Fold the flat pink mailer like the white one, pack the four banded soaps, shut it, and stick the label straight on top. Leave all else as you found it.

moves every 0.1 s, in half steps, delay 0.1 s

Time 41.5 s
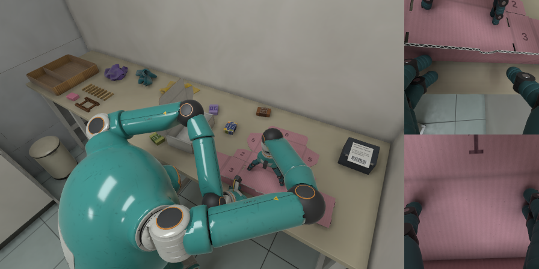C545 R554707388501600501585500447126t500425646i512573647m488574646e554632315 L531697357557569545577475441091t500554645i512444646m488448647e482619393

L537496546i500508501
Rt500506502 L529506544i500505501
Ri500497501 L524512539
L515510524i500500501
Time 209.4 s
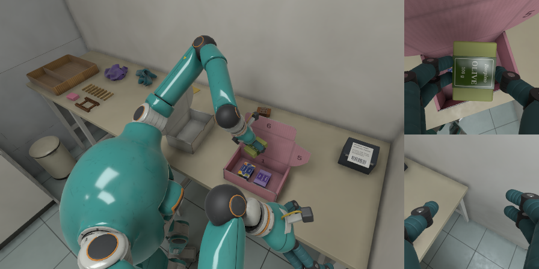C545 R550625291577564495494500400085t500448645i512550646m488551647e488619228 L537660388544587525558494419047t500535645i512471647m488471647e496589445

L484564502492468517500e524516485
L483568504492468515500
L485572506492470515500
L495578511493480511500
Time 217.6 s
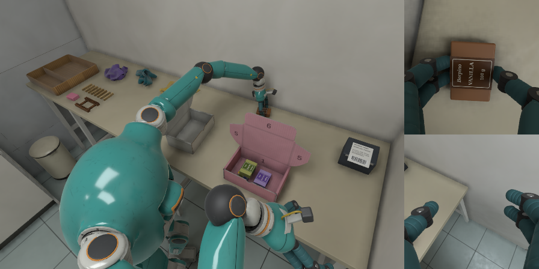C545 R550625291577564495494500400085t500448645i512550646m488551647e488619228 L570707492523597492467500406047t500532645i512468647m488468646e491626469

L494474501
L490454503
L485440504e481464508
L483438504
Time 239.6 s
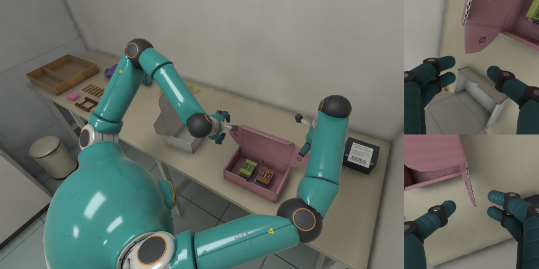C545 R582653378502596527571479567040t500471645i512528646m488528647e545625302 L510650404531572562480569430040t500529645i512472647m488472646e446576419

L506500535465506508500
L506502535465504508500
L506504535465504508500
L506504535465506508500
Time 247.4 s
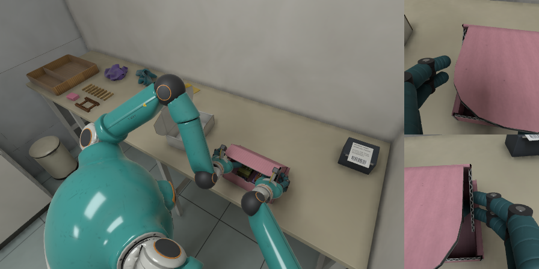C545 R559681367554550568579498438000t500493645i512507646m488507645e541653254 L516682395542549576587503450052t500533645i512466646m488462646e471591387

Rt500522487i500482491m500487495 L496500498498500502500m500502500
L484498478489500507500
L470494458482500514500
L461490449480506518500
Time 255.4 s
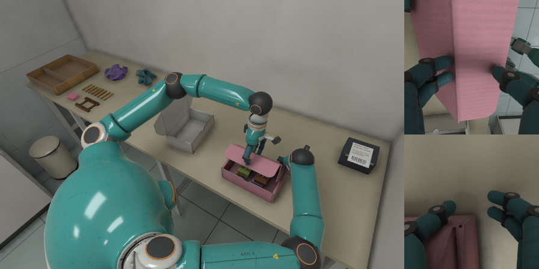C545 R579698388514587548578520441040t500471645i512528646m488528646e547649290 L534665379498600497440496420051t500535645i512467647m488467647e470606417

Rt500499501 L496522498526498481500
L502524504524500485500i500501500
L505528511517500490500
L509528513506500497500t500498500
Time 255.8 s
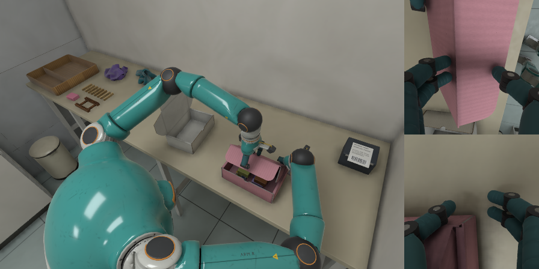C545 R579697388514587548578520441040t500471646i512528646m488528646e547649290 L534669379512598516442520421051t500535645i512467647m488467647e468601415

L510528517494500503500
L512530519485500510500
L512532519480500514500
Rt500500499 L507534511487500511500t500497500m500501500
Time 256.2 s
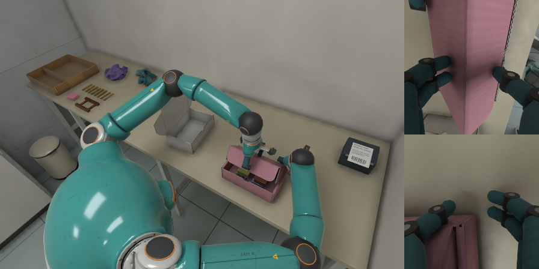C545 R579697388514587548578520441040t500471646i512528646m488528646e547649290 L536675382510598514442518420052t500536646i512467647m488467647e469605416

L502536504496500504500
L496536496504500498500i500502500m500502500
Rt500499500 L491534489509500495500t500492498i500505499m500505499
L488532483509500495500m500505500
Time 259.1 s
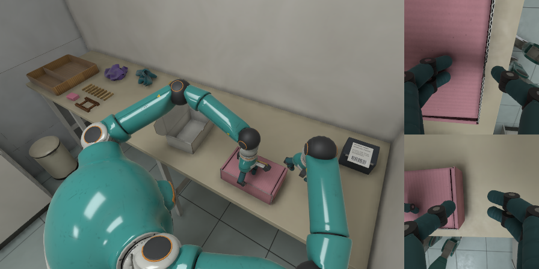C545 R574666361509593536580514442040t500471645i512528646m488528646e547631272 L530691374503600504442505419051t500534646i512468647m488465647e472614418

L481442504i500499500m500501500
L463438504i500502499m500503499
L451436505
L445438508m500502499
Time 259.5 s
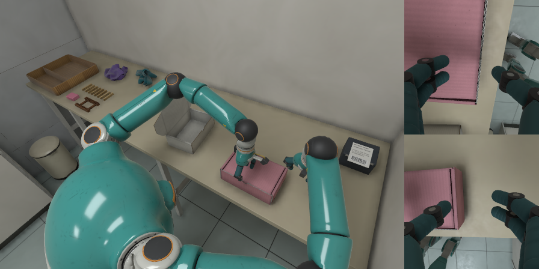C545 R574666361509593536580514442051t500465645i512533646m488533646e547631272 L526680375502600504441504419054t500535646i512464648m488464647e468607420

L447444508
L455452507m500501500
L473472503
L492492501
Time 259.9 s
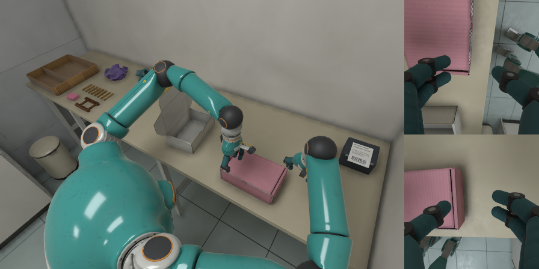C545 R574666361509593536580514442052t500465645i512534646m488534646e547631272 L514668376502600503441504419052t500535646i512466647m488466646e460599427

hold
hold
hold
hold
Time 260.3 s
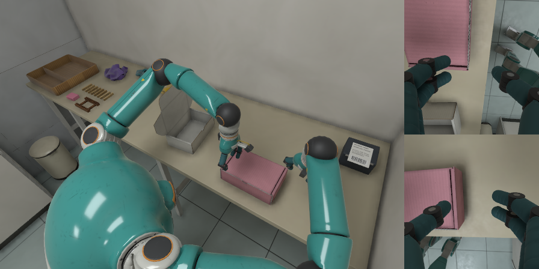C545 R574666361509593536580514442052t500465645i512534646m488534646e547631272 L513667377502600503441504419052t500535646i512466647m488466647e459598427

hold
R498500498 L500500500
hold
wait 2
B499498502
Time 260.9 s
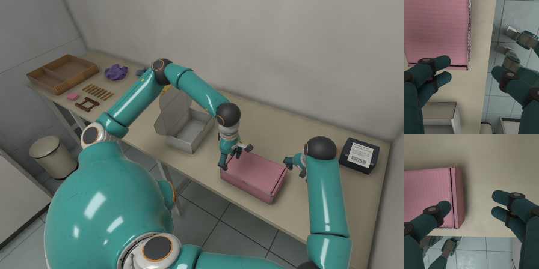C545 R574666361509593536580514442052t500465645i512534646m488534646e547630271 L513667377502600503441504419052t500535646i512466647m488466647e459598427

B497492508
B495485516
B493477523
B491472528
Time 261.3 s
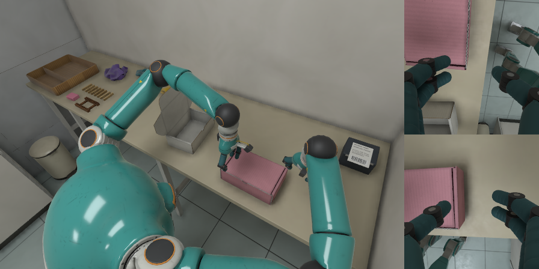C545 R573666361508593536582514445052t500465645i512534646m488534646e549630271 L513667376502600503444504417052t500535646i512466647m488466647e458598425

B490469531
B491469531
B491471529
B493476524
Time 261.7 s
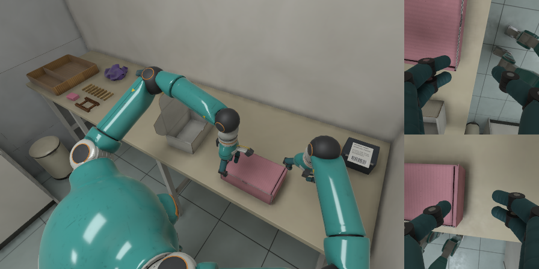C545 R574666362505593537587514452052t500465645i512534646m488534646e557630270 L512667370502600504452504412052t500535646i512466647m488466647e453598415

B495483518
B497491510
hold
hold
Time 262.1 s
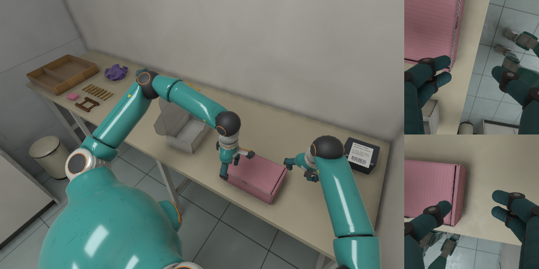C545 R574666362503593537589514457052t500465645i512534646m488534646e563630270 L512667367501600504456504410052t500535646i512466647m488466647e450598408

hold
hold
hold
hold
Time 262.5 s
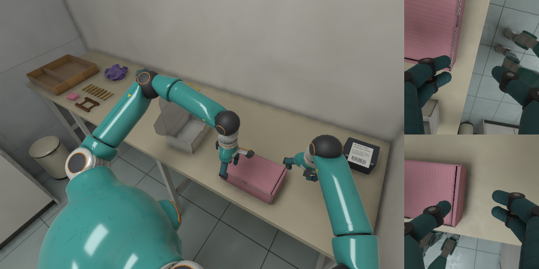C545 R574666362503593537589514456052t500465645i512534646m488534646e563630270 L512667368501600504456504410052t500535646i512466647m488466647e450598408

hold
R517506506497492488500
R537512512495482475500
R544514517495480471500
R542516517495480469500
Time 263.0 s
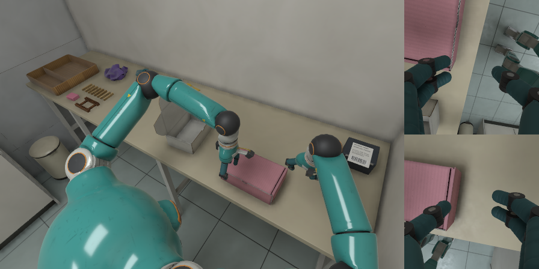C545 R578667363509593535592505462052t500465645i512534646m488534646e563631272 L512667368501600504456504410052t500535646i512466647m488466647e450598408

R543516515495480469500
R543514515495480471500
R543514515495480471500
R543516515495480469500
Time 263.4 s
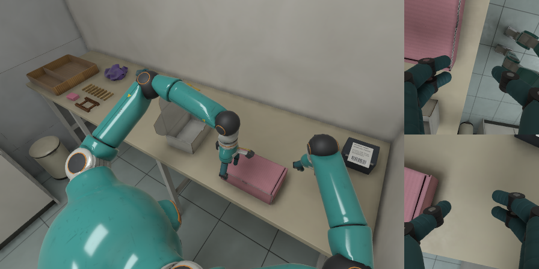C545 R588670366525591534596483477052t500465645i512534646m488534646e563631275 L512667368501600504456504410052t500535646i512466647m488466647e450598408

R543516515495480469500
R543516515495480471500
R543516515497480472500
R543516515497480472500
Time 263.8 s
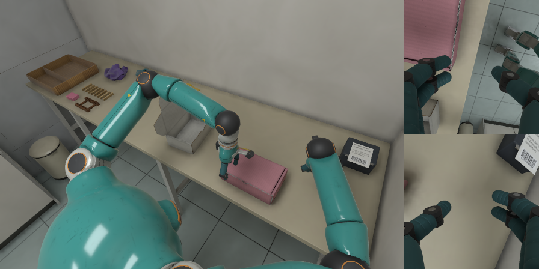C545 R598674369539585534592461492052t500465645i512534646m488534646e562633277 L512667368501600504456504410052t500535646i512466647m488466647e450598408

R543516515495480471500
R543516515495480469500
R543516515495480469500
R543516513495480471500
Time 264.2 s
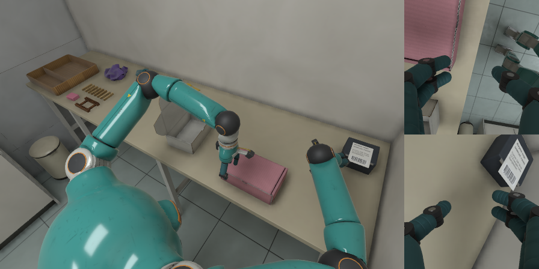C545 R608677373552577538581442508052t500465645i512534646m488534646e562635278 L512667368501600504456504410052t500535646i512466647m488466647e450598408

R543516515495480471500
R543518515495480471500
R543516515497480472500
R545516513497480470500
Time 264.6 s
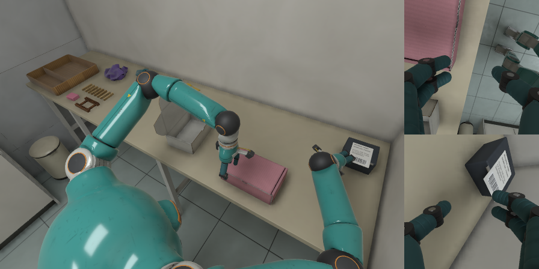C545 R617680375560568543566428521052t500465645i512534646m488534646e562639279 L512667368501600504456504410052t500535646i512466647m488466647e450598408

R545516513497480470500
R543518513495480471500
R543516515495480471500
R541516513497482473500
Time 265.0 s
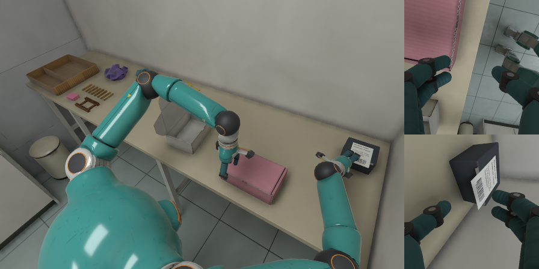C545 R628683379567553551542415533052t500465645i512534646m488534646e562643280 L512667368501600504456504410052t500535646i512466647m488466647e450598408

R525512507498488484500
R508502501499496494500
R500498500500500498500
hold
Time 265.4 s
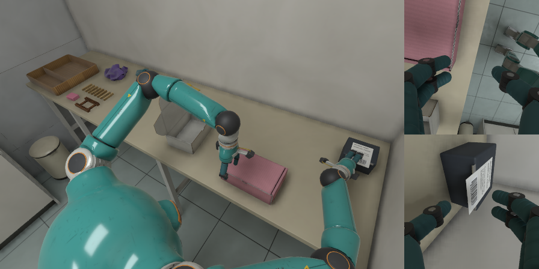C545 R634685380569546556527412539052t500465645i512534646m488534646e561645282 L512667368501600504456504410052t500535646i512466647m488466647e450598408

hold
R517506508t500504500i500496500m500496500
R534514516t500505500i500495500m500495500
R534518520
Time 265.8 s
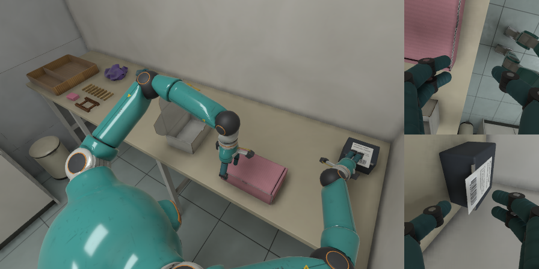C545 R635686381569546556527412538051t500465645i512533646m488533646e561646283 L512667368501600504456504410052t500535646i512466647m488466647e450598408

R528518517t500505500i500495500m500495500
R526516517t500505500i500495500m500495500
R522514517t500505500i500495500
R513508512t500505500i500495500m500496500
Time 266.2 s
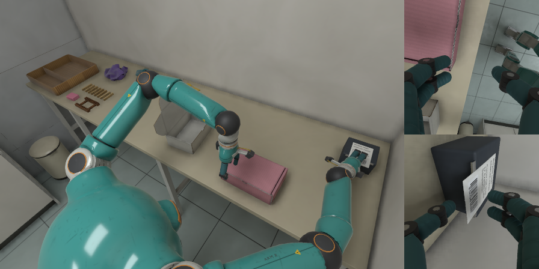C545 R642689384569545556527412538038t500472645i512527646m488527646e558648293 L512667368501600504456504410052t500535646i512466647m488466647e450598408

R504504504t500505500i500495500m500496500
Rt500504500i500495500m500496500
Rt500504500i500495500m500496500
Rt500504500i500495500m500496500
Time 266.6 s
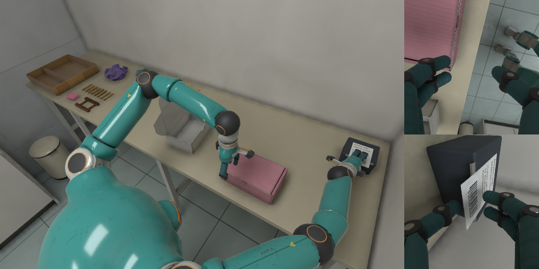C545 R644690386569545556527412538027t500478645i512521646m488522646e557649297 L512667368501600504456504410052t500535646i512466647m488466647e450598408

Rt500504500i500495500m500496500
Rt500504500i500495500m500496500
Rt500504500i500495500m500496500
Rt500504500i500495500m500496500
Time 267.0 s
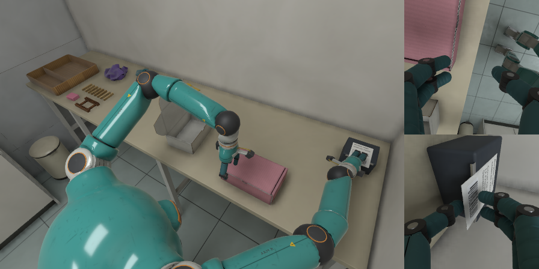C545 R644690386569545556527412538017t500482645i512516646m488518646e557649297 L512667368501600504456504410052t500535646i512466647m488466647e450598408

Rt500504500i500495500m500496500
Rt500504500i500495500m500496500
Rt500504500i500495500m500496500
Rt500504500i500495500m500496500
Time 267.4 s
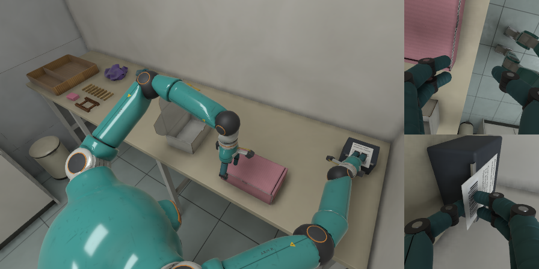C545 R644690386569545556527412538008t500487645i512510647m488513646e557649297 L512667368501600504456504410052t500535646i512466647m488466647e450598408

R500498498t500504500i500499500m500496500
R498488496t500499500m500495500
R495476491i500500499m500495500
R493470489m500495500
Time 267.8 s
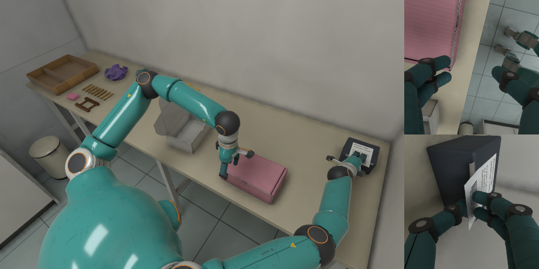C545 R644689386569545556527412538002t500490646i512509647m488509646e558648296 L512667368501600504456504410052t500535646i512466647m488466647e450598408

R493470489t500509497i500493498m500496498
R493470489t500518492i500487494m500491494
R493468489t500523488i500482492m500486492
R493462491
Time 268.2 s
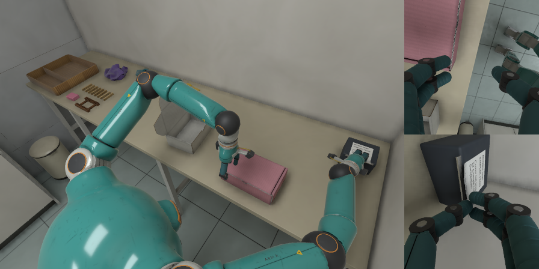C545 R642683383569545556527412538000t500495643i512503645m488503645e560644290 L512667368501600504456504410052t500535646i512466647m488466647e450598408

R495454491
R495448491
R495444493t500510495i500491496m500492497
R497442492t500504498i500496498m500498499
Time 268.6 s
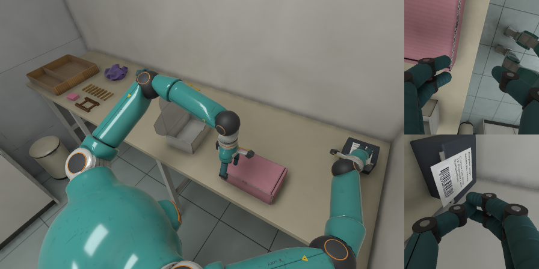C545 R641673381569545556527412538000t500498642i512502645m488502644e561639286 L512667368501600504456504410052t500535646i512466647m488466647e450598408

R497446494t500498501i500501501m500502501
R496468496t500497501i500502501m500503501
R498490500
hold
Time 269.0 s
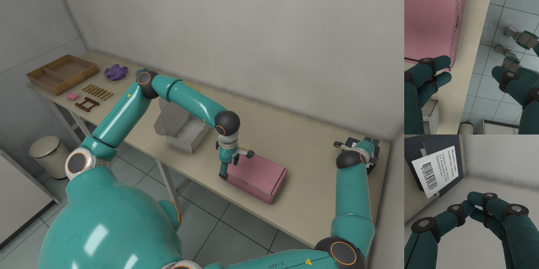C545 R640663380569545556527412538000t500495644i512503646m488504645e562633283 L512667368501600504456504410052t500535646i512466647m488466647e450598408

hold
R496530500
R492562499t500494501i500506501m500505501
R490578501t500485502i500515501m500514502
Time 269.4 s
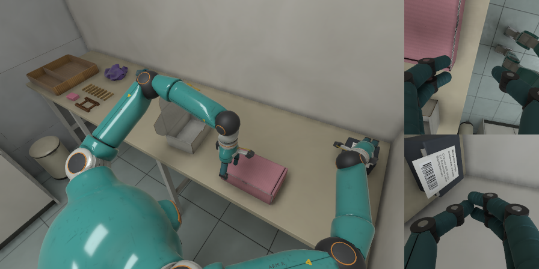C545 R639665380569545556527412538000t500494644i512504646m488505645e562634283 L512667368501600504456504410052t500535646i512466647m488466647e450598408

R492576503t500481502i500519501m500519501
R495572508t500484501i500517500m500516500
R505566513t500491500
R518548520
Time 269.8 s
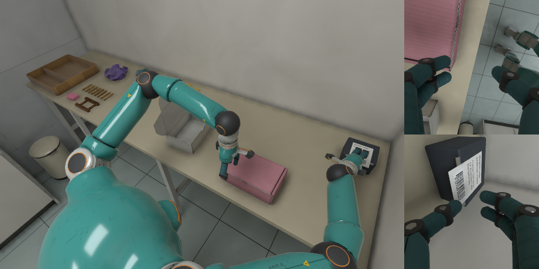C545 R638682381569546556527412538028t500476646i512521647m488522647e561643284 L512667368501600504456504410052t500535646i512466647m488466647e450598408

R527532525
R528518523
R522514519
R513508510
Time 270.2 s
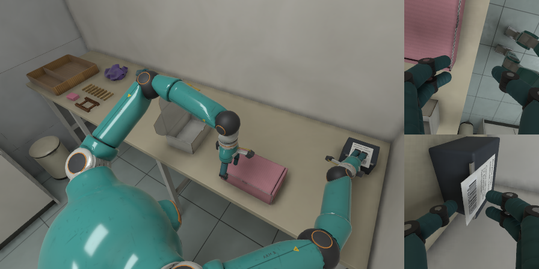C545 R643689385569545556527412538036t500473646i512526647m488526646e558648295 L512667368501600504456504410052t500535646i512466647m488466647e450598408

hold
R500500500
hold
Rt500504500i500496500m500496500
